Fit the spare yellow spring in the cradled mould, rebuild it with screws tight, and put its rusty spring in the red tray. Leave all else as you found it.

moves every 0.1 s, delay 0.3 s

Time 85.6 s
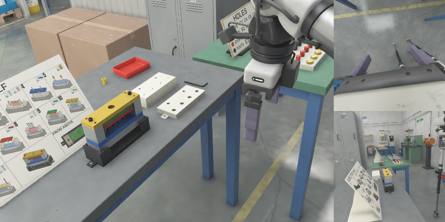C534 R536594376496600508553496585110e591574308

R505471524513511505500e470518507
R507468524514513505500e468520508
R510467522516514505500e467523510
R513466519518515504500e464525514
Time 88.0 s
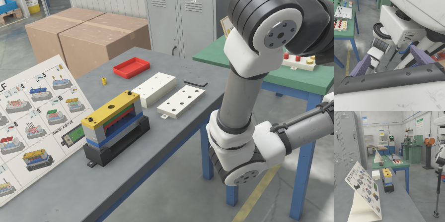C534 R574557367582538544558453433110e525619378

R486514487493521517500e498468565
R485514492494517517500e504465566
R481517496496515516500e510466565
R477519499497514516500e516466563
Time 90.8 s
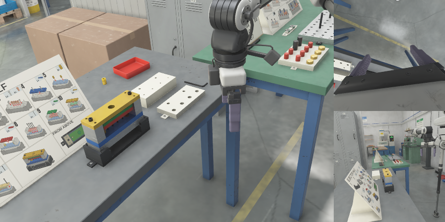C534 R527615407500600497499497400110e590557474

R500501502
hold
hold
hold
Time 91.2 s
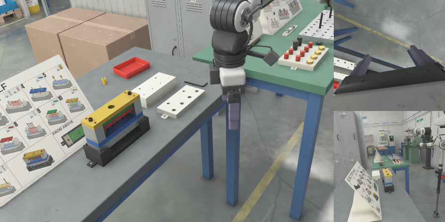C534 R528617412500600500498500400110e593556474

B503500499
B510501497
B521501495
B532502492
B542502490
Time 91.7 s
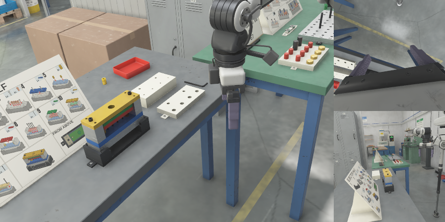C534 R527617412500600500498500400110e593556474

B550503487
B558503486
B564504484
B568504483
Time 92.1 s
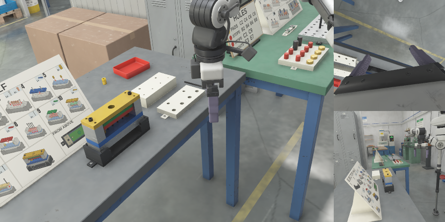C534 R516617421500600500496500400110e585556480

B571504481
B572503481
B572503482
B570504483
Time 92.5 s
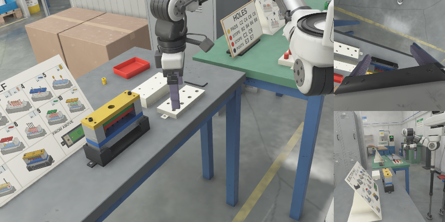C534 R494617439500600500491500400110e567556494

B566504483
B561503484
B554503486
B546503488
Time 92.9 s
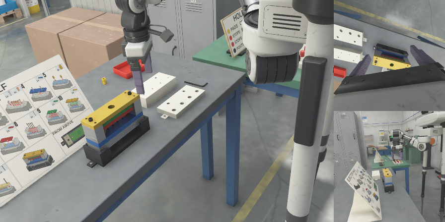C534 R472617460500600500486500401110e547556512

B537502491
R501499499 B527501493
B516501496
hold
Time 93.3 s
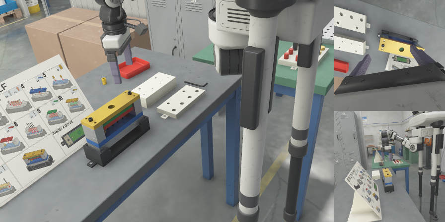C534 R456617476500600499482500402110e532556526

hold
hold
hold
hold
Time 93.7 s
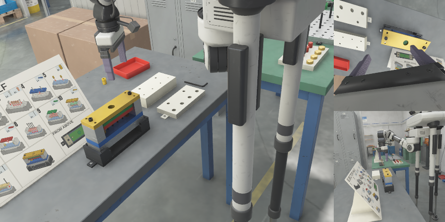C534 R452617481500600499481500402110e527556531

hold
hold
R501501500500505500496e498507503
R501502501500512500484e497516507
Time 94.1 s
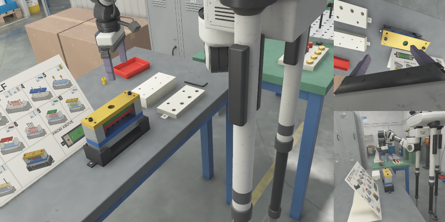C534 R452617480500600500481500402110e528556531

R502504501500522500500e496522509
R503505501500533500466e499512504
R504507501500544500500e502509503
R505508502500552500462e506500500
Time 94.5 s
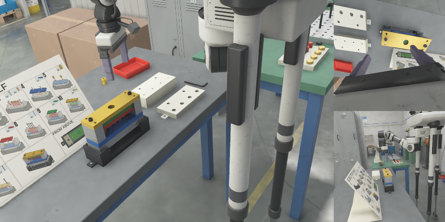C534 R453617481500600500470500404110e527559532

R505509502500555500500e505505502
R505509503501556500474e507500501
R505509503500556500500e506507503
R505509502500554500488e506502501
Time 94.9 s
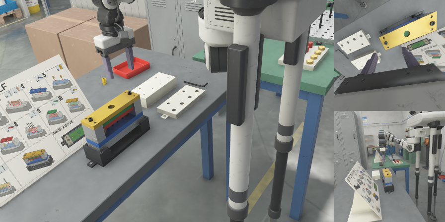C534 R454620481500600499419500441060e528563534

R505514501500545500500e506498500
R503519501501533500500e502495498
R501521501500519500500
R501520500
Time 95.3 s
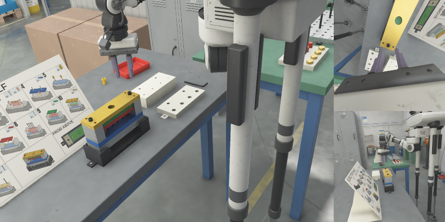C534 R456624482500600500400500504032e530564534

R500513500
hold
hold
hold
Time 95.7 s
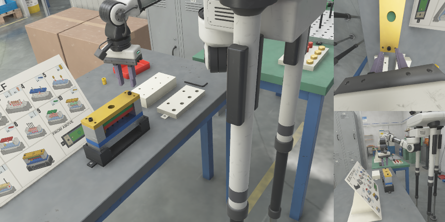C534 R457632482500600500406500535032e531564534

R501504500
R501508500
R501512500
R500514500
R500513500
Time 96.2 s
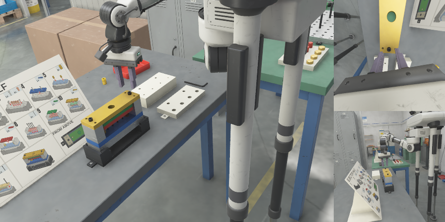C534 R457633482500600500406500535032e531565534

R500509500
R500504500
hold
R500500500
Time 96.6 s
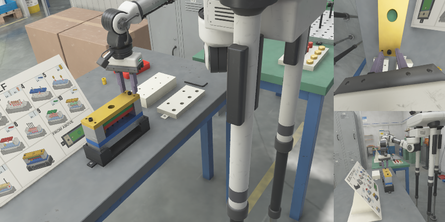C534 R457638482500600500406500535032e530567535

R500500500500500500468
hold
hold
hold
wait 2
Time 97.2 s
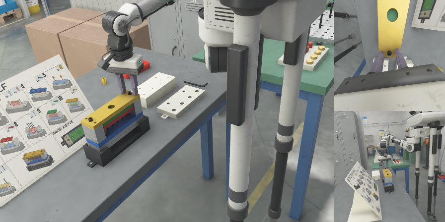C534 R457640482500600500406500535032e530567535

hold
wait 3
R500500500500480500500
R500500500500458500500
R500500500500444500500
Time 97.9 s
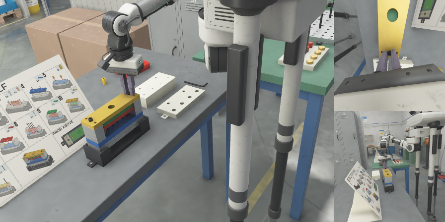C534 R457640482500600500406500535012e530567535

R500500500500439500500e497519504
R500500500501437500500
R500500500500436500500
R500500500500436499500
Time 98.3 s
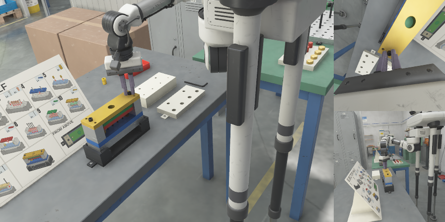C534 R457640482500600500402500478012e530571536

R500500500500436499500
R500500501500436500500e498516502
R500500501500436500500
R500500501500436500500
